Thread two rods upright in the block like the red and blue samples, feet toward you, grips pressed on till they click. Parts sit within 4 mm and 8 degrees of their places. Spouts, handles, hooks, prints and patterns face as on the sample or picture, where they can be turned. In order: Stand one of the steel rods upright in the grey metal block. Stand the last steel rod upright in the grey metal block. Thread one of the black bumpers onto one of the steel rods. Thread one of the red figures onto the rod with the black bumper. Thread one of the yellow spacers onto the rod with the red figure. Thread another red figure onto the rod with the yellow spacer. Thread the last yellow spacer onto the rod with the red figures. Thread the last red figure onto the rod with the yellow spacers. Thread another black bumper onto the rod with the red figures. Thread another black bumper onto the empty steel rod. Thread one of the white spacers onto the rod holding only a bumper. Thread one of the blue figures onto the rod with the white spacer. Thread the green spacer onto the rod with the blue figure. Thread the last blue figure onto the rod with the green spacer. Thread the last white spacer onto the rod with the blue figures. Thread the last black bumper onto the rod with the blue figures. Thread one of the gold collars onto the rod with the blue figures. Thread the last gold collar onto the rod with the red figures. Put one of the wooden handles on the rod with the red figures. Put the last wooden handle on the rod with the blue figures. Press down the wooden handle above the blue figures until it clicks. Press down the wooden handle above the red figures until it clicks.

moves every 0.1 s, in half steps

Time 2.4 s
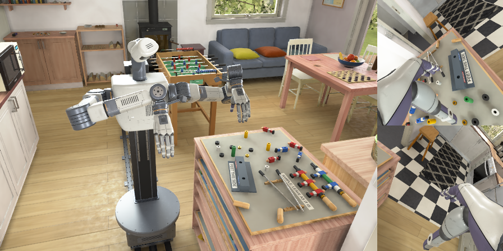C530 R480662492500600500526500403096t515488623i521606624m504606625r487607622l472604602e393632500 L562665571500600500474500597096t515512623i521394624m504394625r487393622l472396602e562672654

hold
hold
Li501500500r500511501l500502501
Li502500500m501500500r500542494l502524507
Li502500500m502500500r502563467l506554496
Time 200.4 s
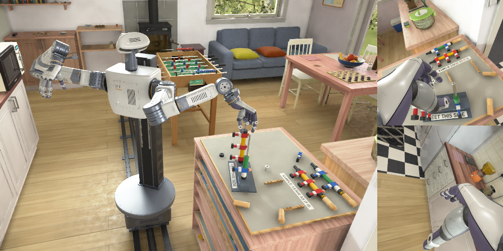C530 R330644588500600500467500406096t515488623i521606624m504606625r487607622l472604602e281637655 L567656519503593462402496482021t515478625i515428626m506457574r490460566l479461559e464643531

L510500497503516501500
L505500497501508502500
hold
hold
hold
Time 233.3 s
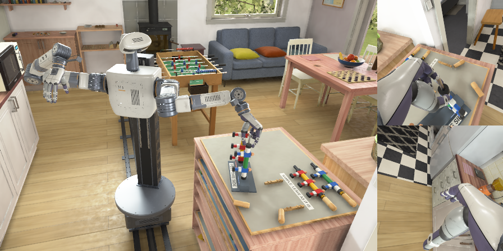C530 R340644575500600500481500402096t515488623i521606624m504606625r487607622l472604602e282637634 L569671513482592464410500544014t516475624i515435626m507456568r490459561l479460555e476637539

Lt500507500i500491500m500500502r500500502l500500502
Lt500504500i500493500m500501503l500501502
Lt499502500m500501504r500501503l500501503
Lm500500504r500500502l500500502
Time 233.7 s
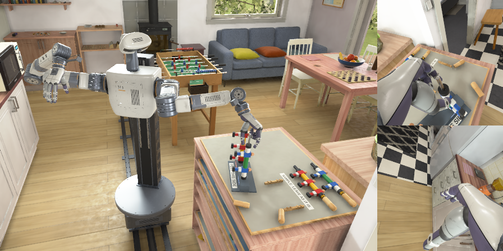C530 R340644575500600500481500402096t515488623i521606624m504606625r487607622l472604602e282637634 L569671513483592464410500544023t516480624i515427626m507457571r490460563l478461558e476637539

Lr500500502
Lr500500502l501500501
hold
hold
L509490520
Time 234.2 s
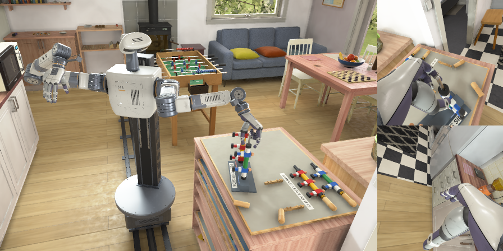C530 R340644575500600500481500402096t515488623i521606624m504606625r487607622l472604602e282637634 L569670513482592464410500544024t515480624i515426626m507457574r490460566l479461559e476637539

L521478541502502499500
L539468560503504498500
L554466570506508499500
L567482568507512500500
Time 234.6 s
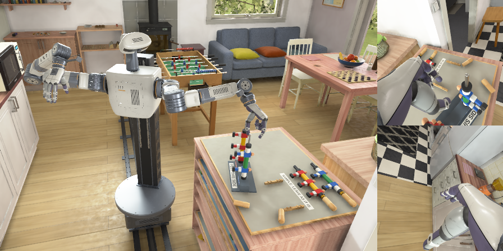C530 R340644575500600500481500402096t515488623i521606624m504606625r487607622l472604602e282637634 L578664526482593468412499548024t515480624i515426626m507457574r490460566l479461559e486633541

L573498559507512500500e589478522
L561510546506510499500
L539512531503508498500
L518508515502504499500
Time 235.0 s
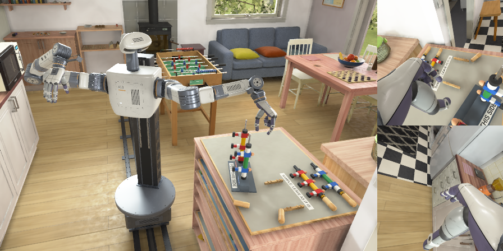C530 R341644575500600500481500402096t515488623i521606624m504606625r487607622l472604602e282637634 L589666535480594473416498554024t515480624i515426626m507457574r490460566l479461559e501630545

hold
hold
hold
L500500500
Lt500503501i500495501
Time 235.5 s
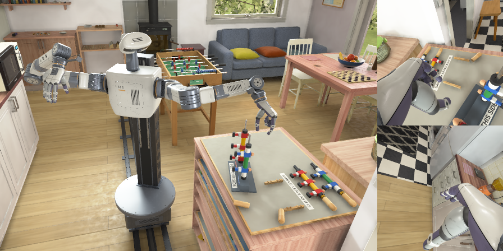C530 R340644575500600500481500402096t515488623i521606624m504606625r487607622l472604602e282637634 L590666535480594473416498554024t515481624i515426626m507457574r490460566l479461559e502630545

Lt500513502i499485502
Lt500523501i500475500
Lt500526498i500476497
Lt500518496i501485496
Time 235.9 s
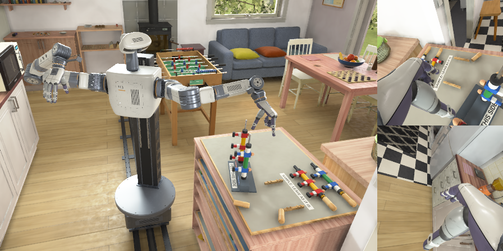C530 R340644575500600500481500402096t515488623i521606624m504606625r487607622l472604602e282637634 L589666535480594473416498554059t515503625i515401626m507457574r490460566l479461559e502630545

Lt500509498
hold
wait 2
L502502503t500498501i499501500
L512514516502502499500t500485501i499511500
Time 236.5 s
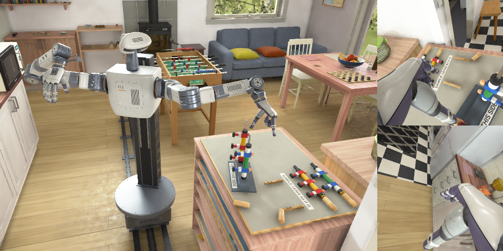C530 R340644575500600500481500402096t515488623i521606624m504606625r487607622l472604602e282637634 L590666535480594473416498554068t515512623i515400625m507457574r490460566l479461559e502630545

L521530532503506498500t501484500i500510500
L522552550503510498500t500489499i500507498
L518572563503510498500t500493494i500509487
L507582568504508495500t500490487i501512482
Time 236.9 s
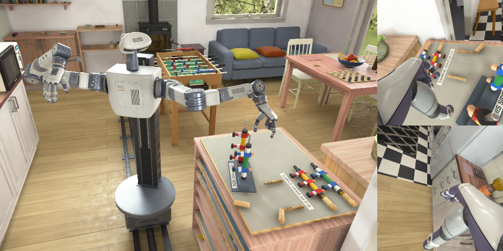C530 R340644575500600500481500402096t515488623i521606624m504606625r487607622l472604602e282637634 L594677545480595477419497559044t515495623i515414622m507457574r490460566l479461559e509634547

L496586565503508494500t501490484i502510485
L488588563501508495500t501489488i501508494e518528503
L483588563501508495500t500496495i500503499e519526505
L479590560501508495500t500497498i500503500e519532505
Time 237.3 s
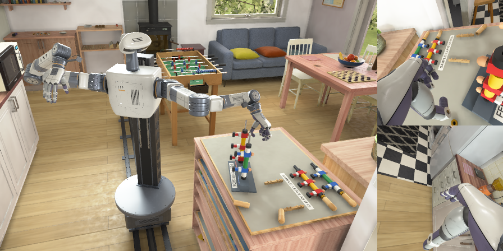C530 R340644575500600500481500402096t515488623i521606624m504606625r487607622l472604602e282637634 L591695559483596479423500563025t516482607i516426608m507457574r490460566l479461559e514641548

L478590559501506495500e524532509
L480590553501508495500t500496499i500504499m500500498r500500498l500500498e524536509
L480584546501508495500t500499500i500501500m499500500r499500500l499500500e521536509
L485568530501506495500t500498500i500503499m500500499r500499499l500500499e516530507
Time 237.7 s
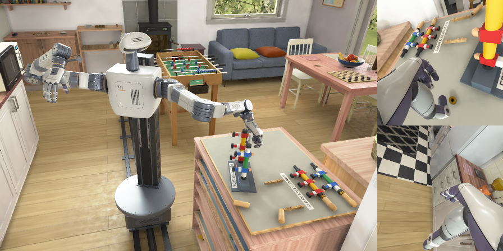C530 R340644575500600500481500402096t515488623i521606624m504606625r487607622l472604602e282637634 L587715571486597481426503567021t516479606i517429607m506457573r490460565l479461559e519649550

L490548515502506496500i500499500m500500501r500500501l500500501e510522506
L496524505r500500501
L498508501
hold
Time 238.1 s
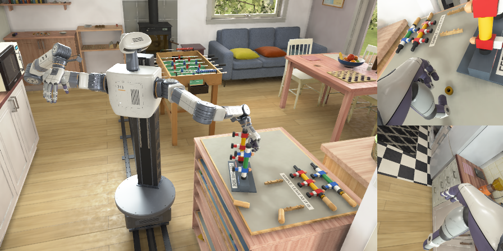C530 R340644575500600500481500402096t515488623i521606624m504606625r487607622l472604602e282637634 L586721573487598482428504569020t516478606i517428607m506457574r490460566l478461559e520651550

hold
L498514497
L496528493
L495534491
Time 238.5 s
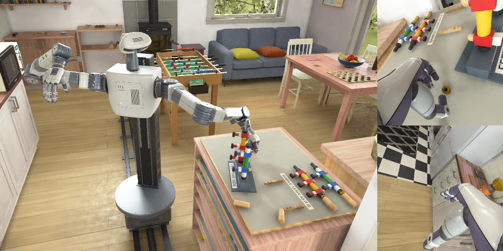C530 R340644575500600500481500402096t515488623i521606624m504606625r487607622l472604602e282637634 L585725572487597482428503569020t516478606i517428607m506457574r490460566l478461560e520652550

L496534493
L497530495
L498524497
hold
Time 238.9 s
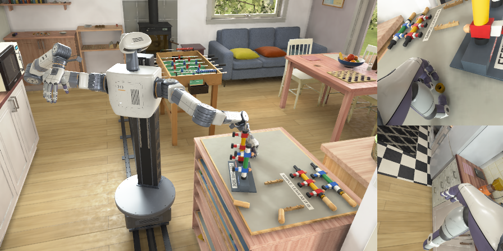C530 R340644575500600500481500402096t515488623i521606624m504606625r487607622l472604602e282637634 L585731571487598482428503569020t516478606i517428607m506457574r490460566l478461560e520655550

L499504498
L499502498t501495501i501505501
Lt501489501i501511501
Li501512500
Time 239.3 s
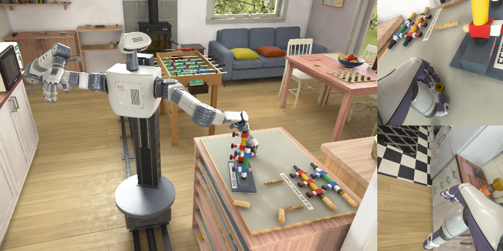C530 R340644575500600500481500402096t515488623i521606624m504606625r487607622l472604602e282637634 L584731571487598482428503569014t517474606i517433608m506457574r490460566l478461560e519655550

Lt501491500i501506500
Lt500497500i500501499
Lt500504499i501502498r500500499l501500499
Lt500504498i501505497m500500497r500500497l501500497
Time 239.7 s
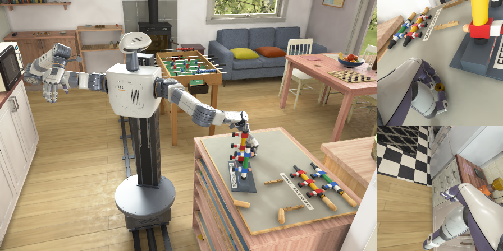C530 R340644575500600500481500402096t515488623i521606624m504606625r487607622l472604602e282637634 L584731571487598482428503569008t517471606i518439607m506457574r490460565l479461559e519655550

Lt500503499
Lt500498500i500504500m500500497r500500497l501500497
Lm500500497r500500497
Lt501497500m500500497l500500498
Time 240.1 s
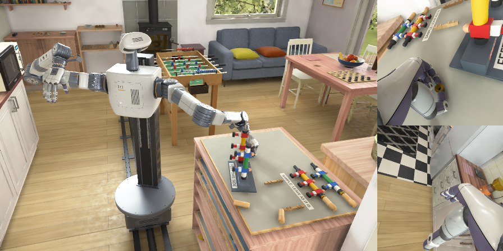C530 R340644575500600500481500402096t515488623i521606624m504606625r487607622l472604602e282637634 L584731571487598482428503569007t517471606i518441608m506457569r490460561l479461555e519655550

L500498500t501499500m500500497r500499497l500499498
L502478499m500499498r500499498
L503454494r500498499
Re500500500 L509430479r500499500e485466490
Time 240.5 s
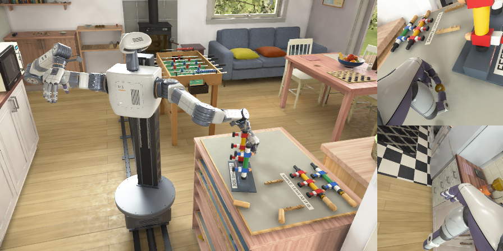C530 R340644575500600500481500402096t515488623i521606624m504606625r487607622l472604602e282637634 L585724570487598482428503569007t518471606i518441608m507456567r490459559l479460554e518653549

L514414464m500500501l500500501
L521408456499500503500
L522406450
L523408448
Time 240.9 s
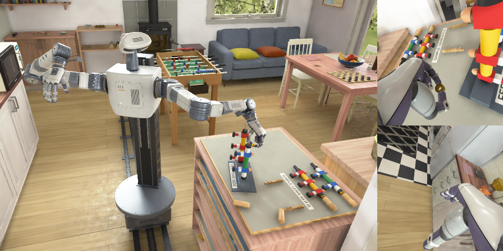C530 R340644575500600500481500402096t515488623i521606624m504606625r487607622l472604602e282637634 L589705560486597482428503569007t518471606i518441608m507456567r490459560l479460555e514645547

L520410447498500501500
L515408443e486460499
L510410441
L499414438
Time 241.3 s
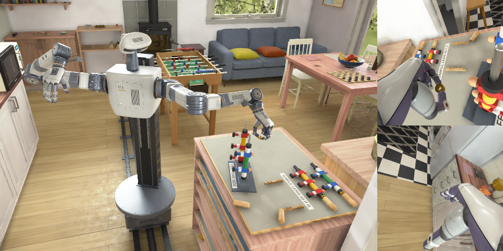C530 R340644575500600500481500402096t515488623i521606624m504606625r487607622l472604602e282637634 L592685548486597481428503569007t518471606i518441608m507456568r490459560l479460555e510638546

L488418435
L474418432
L465424432
L454430432
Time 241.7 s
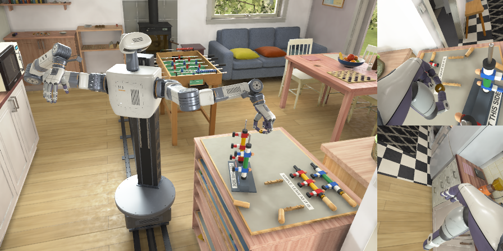C530 R340644575500600500481500402096t515488623i521606624m504606625r487607622l472604602e282637634 L586668533486597481428503569007t518471606i518441608m507456568r490459560l479460555e501632544

L447438432501500497500e438476489
L443446434
L443454438
L456470452
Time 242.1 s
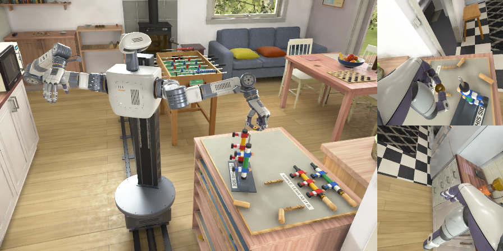C530 R340644575500600500481500402096t515488623i521606624m504606625r487607622l472604602e282637634 L575657520487597482428504569007t518471606i518441608m507456568r490459560l479460555e488629542

L470484464
L486494483
hold
L500500500
hold
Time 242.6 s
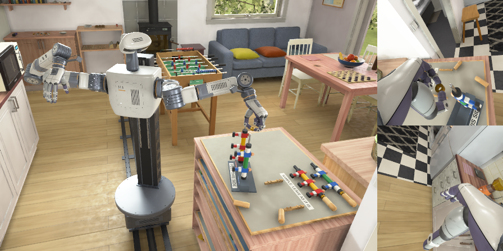C530 R340644575500600500481500402096t515488623i521606624m504606625r487607622l472604602e282637634 L572656516487597482428503569007t518471606i518441608m507456568r490459560l479460555e484629541

L499502498
L494504490501500502500
L488506479502500503500
L487506477502500503500
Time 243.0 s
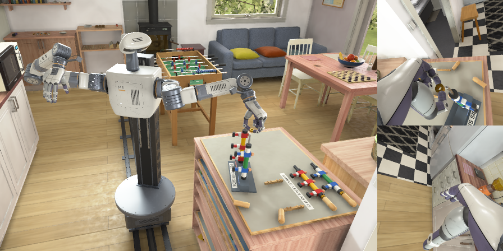C530 R340644575500600500481500402096t515488623i521606624m504606625r487607622l472604602e282637634 L570657513485597482428502569007t518471606i518441608m507456568r490459560l479460555e483629541

L488508479502500503500
L493512488
L498516497
L501524502498502501500
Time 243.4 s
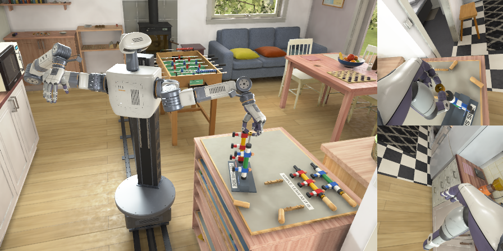C530 R340644575500600500481500402096t515488623i521606624m504606625r487607622l472604602e282637634 L569660511484597483428500569007t518471606i518441608m507456568r490459560l479460555e482631541

L500532500
L500544500
L500552500
L500546500
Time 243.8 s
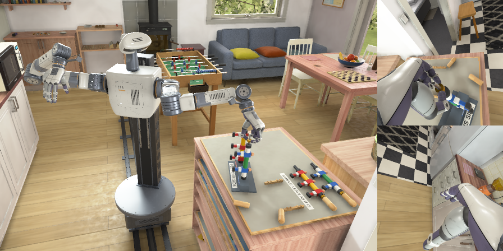C530 R340644575500600500481500402096t515488623i521606624m504606625r487607622l472604602e282637634 L569669511484597483429500570007t518471606i518441608m507456568r490459560l479460555e482636540

L500532500t499500500r500500501
Lt499500500i500501500r500500501
L498504501t500501500i500499500r500500499
Lt500503501i499496500r500500499e498492501
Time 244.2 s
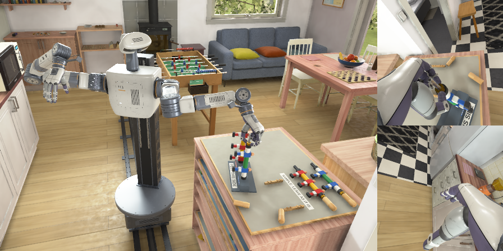C530 R340644575500600500481500402096t515488623i521606624m504606625r487607622l472604602e282637634 L569672511484597482429501570009t517472606i518440608m507456568r490459560l479460555e481638539

Lt500505500i499495499
Lt500509501i499489500m500500503r500500502l500500502
Lt499509501m500501505r500500503l500501503
Lt499507500i500495500m500500505r499500503
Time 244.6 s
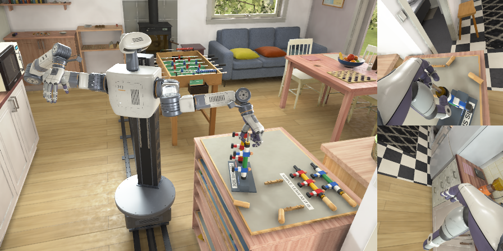C530 R340644575500600500481500402096t515488623i521606624m504606625r487607622l472604602e282637634 L569672511484597483429501570023t517481607i517429608m507457571r490459562l478460557e481637539

Lt499504499l501501503
Lt499502499m500500502r500500502
Lt500498500r500500502
Lt501495500
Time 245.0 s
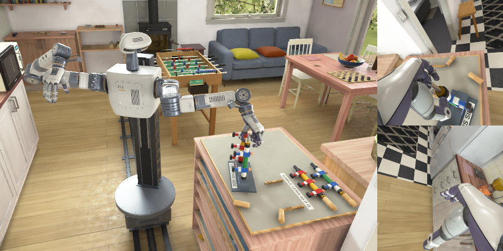C530 R340644575500600500481500402096t515488623i521606624m504606625r487607622l472604602e282637634 L569672511484597483429500570024t516482606i517429608m506457574r490459565l479461559e481637539

Lt500495500r500501501
Lr500501501
Lt500498500
hold
hold
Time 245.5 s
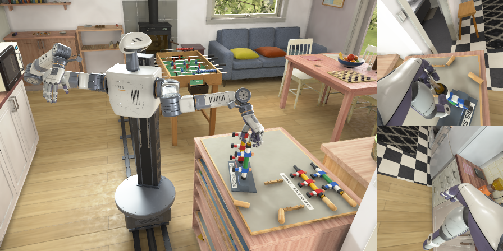C530 R340644575500600500481500402096t515488623i521606624m504606625r487607622l472604602e282637634 L569672511484597483429501570019t517477606i517429608m506457574r490460566l479461559e481637539

hold
hold
L517496518
L538492538t500502500i499499500
L558490561
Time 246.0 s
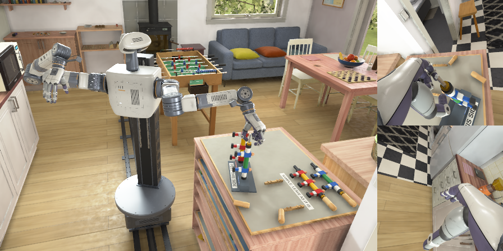C530 R340644575500600500481500402096t515488623i521606624m504606625r487607622l472604602e282637634 L571672514484597483429501570019t517477606i517429608m506457574r490460566l479461559e485636540

L567492577500500500500
L566498591500498500500
L555510595e564492519
L535530600501498497500e547498514
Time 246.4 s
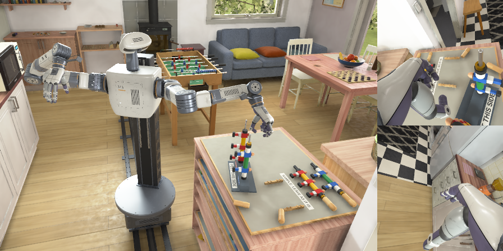C530 R340644575500600500481500402096t515488623i521606624m504606625r487607622l472604602e282637634 L586671533484597482428501569021t517478606i517428608m506457574r490460566l479461559e500634543

L514548596501498497500
L499558595
L493566592500498500500
L488570588499498498500
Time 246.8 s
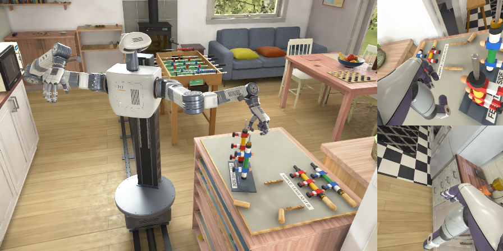C530 R340644575500600500481500402096t515488623i521606624m504606625r487607622l472604602e282637634 L587683554485597482427502568021t517478606i517428608m506457574r490460566l479461559e507637545

L486572587501498497500
L485572585
L484572583e543518519
L482574584502498499500
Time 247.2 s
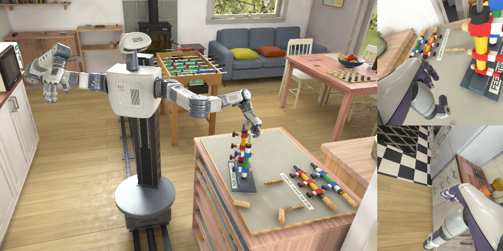C530 R340644575500600500481500402096t515488623i521606624m504606625r487607622l472604602e282637634 L583699572487598482426503568021t517478606i517428608m506457574r490460566l479461559e514642548

L481576583
L482576577
L483574567
L489562548499498498500
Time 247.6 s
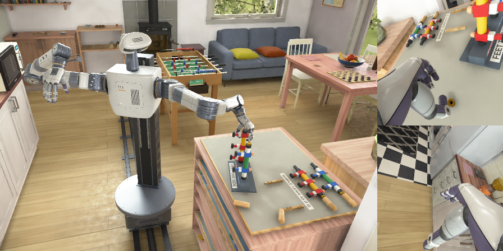C530 R340644575500600500481500402096t515488623i521606624m504606625r487607622l472604602e282637634 L579715589488598482426503567021t517479606i517428608m506457574r490460566l479461559e525648554

L492544526
L494524510
L498508504
hold
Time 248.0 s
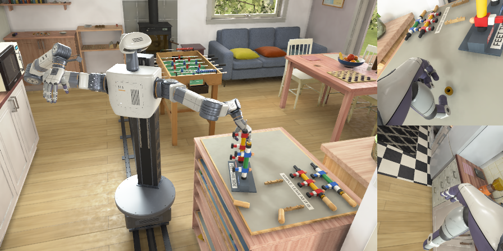C530 R340644575500600500481500402096t515488623i521606624m504606625r487607622l472604602e282637634 L578721592489598482425504566021t517479606i517428608m506457574r490460566l479461559e528650556

hold
L498514497
L496528493
L495534491
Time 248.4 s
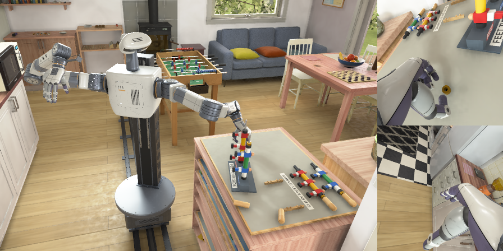C530 R340644575500600500481500402096t515488623i521606624m504606625r487607622l472604602e282637634 L578725592489598482425504566021t517479606i517428608m506457574r490460566l479461559e528651556

L496534493
L497528495502500499500
L498522497
L498514497
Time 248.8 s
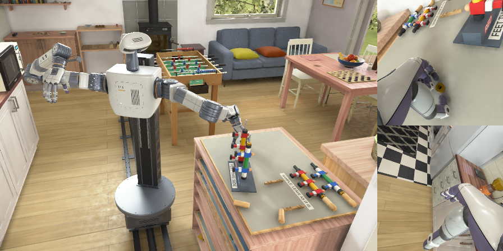C530 R340644575500600500481500402096t515488623i521606624m504606625r487607622l472604602e282637634 L577731591489598482425504566021t517479606i517428608m506457574r490460566l479461559e528652556

hold
hold
Lt501495501i501506500
Lt501489501i502512500
Li502512500
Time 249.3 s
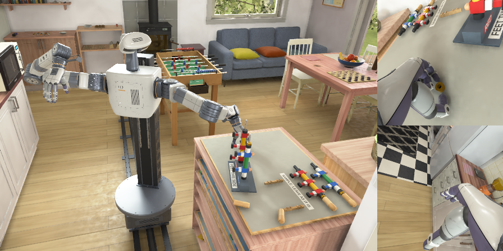C530 R340644575500600500481500402096t515488623i521606624m504606625r487607622l472604602e282637634 L577731591489598483425503566015t517475607i518434608m507457574r490460566l479461559e528652556

Lt500491500i500505500
Lt500494500i500503500
Lt499504499i500502499
Lt499504498i501505497m500500497r500500498l500499498
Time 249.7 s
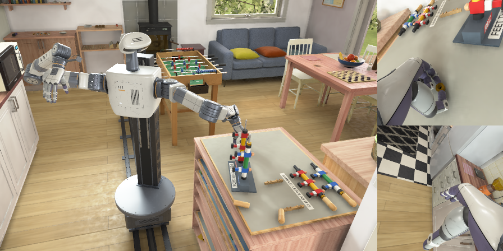C530 R340644575500600500481500402096t515488623i521606624m504606625r487607622l472604602e282637634 L577731591489598483425503566007t517470607i518440608m507457574r490460566l479461559e528652556

Lt500503499r500500497l500500497
Lt500498500i500504499m500500497r500500497l501500497
Lt500498501i500503500m500500497r500500497l501500498
Lm500500497r500500497l501499498
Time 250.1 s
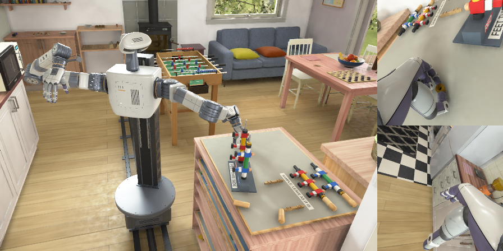C530 R340644575500600500481500402096t515488623i521606624m504606625r487607622l472604602e282637634 L577731590489598483425503566007t517471606i518442608m507457570r490460562l479461556e528652556

Li501504499m500500497l500500498
Lt500499499m500500497r500499497l500500498
L500498500i501504498m500500497l500499498
L501480497
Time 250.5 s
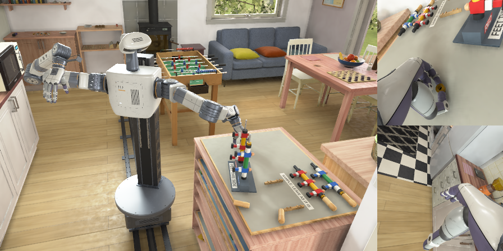C530 R340644575500600500481500402096t515488623i521606624m504606625r487607622l472604602e282637634 L577731591489598483425503566007t518471606i519442608m507457566r490459559l479460553e528652556

L502456492m500499499r500499499
L504430479500498500500t500501500i500503499m500499500r500499500
L509412467500496500500m500500502r500499501l500500501e464462477
L511404459e458460476
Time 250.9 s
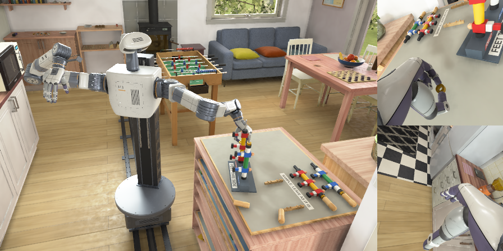C530 R340644575500600500481500402096t515488623i521606624m504606625r487607622l472604602e282637634 L578717586489598482424504565008t518473606i518443608m507456566r490458559l479459553e522647552

L513402458498498501500t500498500i501503499r500500501l500500501
L510404457498498501500
L509406456499498498500
L505406453499498498500t500498499i500504498
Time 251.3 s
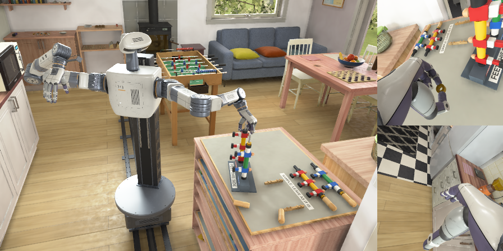C530 R340644575500600500481500402096t515488623i521606624m504606625r487607622l472604602e282637634 L581696577490598482423504564007t518472607i519442608m507456567r490458559l478459554e513641548

L501406449
L495408447500498500500t500497498m500500499r499500499l500500499
L491408445t500498499
L486414444t500500499i501504498
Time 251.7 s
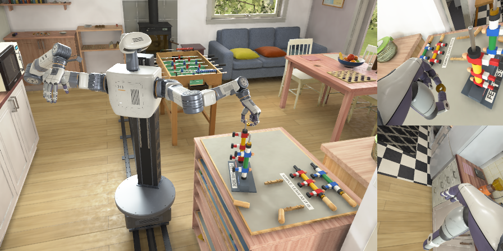C530 R340644575500600500481500402096t515488623i521606624m504606625r487607622l472604602e282637634 L580676566491598482422504563007t518471607i518442609m507456566r490458559l478459553e504635544

L481416439499498503500m500500501r500500501l501500501e449466492
L477424440t500499499
L473432442
L476452451
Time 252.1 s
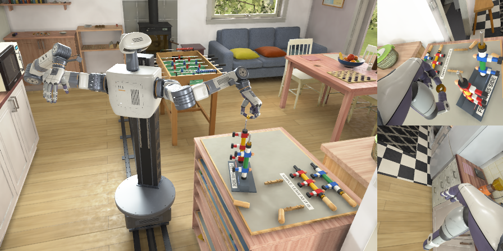C530 R340644575500600500481500402096t515488623i521606624m504606625r487607622l472604602e282637634 L575660553490598482422503562007t518472607i519443608m507456567r490458560l479459554e493629543

L482474464500500500500
L491490480
hold
hold
